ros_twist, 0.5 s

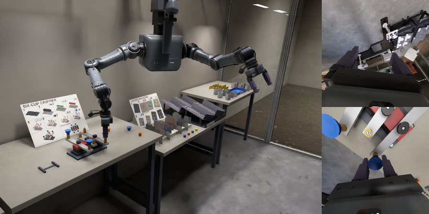R 411 -515 986, 0 0 -100, -99 12 0, 39. L 807 307 1357, 43 37 -83, -9 93 36, 94. Base. Camera 1877 -743 1658, -88 36 -31, 36 93 5

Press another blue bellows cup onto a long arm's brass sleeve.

right_twist: {linear: {x: 0.000, y: 0.001, z: -0.008}, angular: {x: 0.00, y: 0.00, z: -0.93}}
right_gripper: {position: 0.035}
left_twist: {linear: {x: 0.000, y: 0.000, z: 0.000}, angular: {x: 0.00, y: 0.00, z: 0.00}}
left_gripper: {position: 0.094}
cmd_vel: {linear: {x: 0.000, y: 0.000}, angular: {z: 0.000}}
